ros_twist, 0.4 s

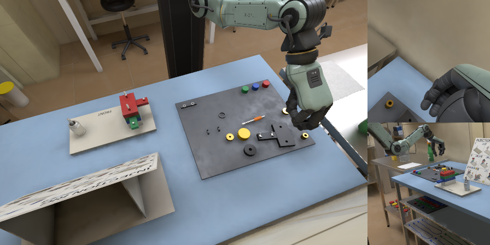R 570 481 129, -1 -1 -100, 85 53 -1, 27, tips 20 33 149, 31 79 150, 8 79 150, -13 48 80. Base. Camera 936 246 600, -51 -14 -85, -20 98 -4

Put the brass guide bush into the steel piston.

twist: {linear: {x: -0.009, y: 0.163, z: -0.080}, angular: {x: 0.00, y: 0.00, z: 0.01}}
gripper: {position: 0.027}
thumb: {thumb_x: 0.000, thumb_y: 0.000, thumb_z: 0.000}
index: {index_x: 0.000, index_y: 0.000, index_z: 0.000}
middle: {middle_x: 0.000, middle_y: 0.000, middle_z: 0.000}
ring: {ring_x: 0.000, ring_y: 0.000, ring_z: 0.000}
cmd_vel: {linear: {x: 0.000, y: 0.000}, angular: {z: 0.000}}
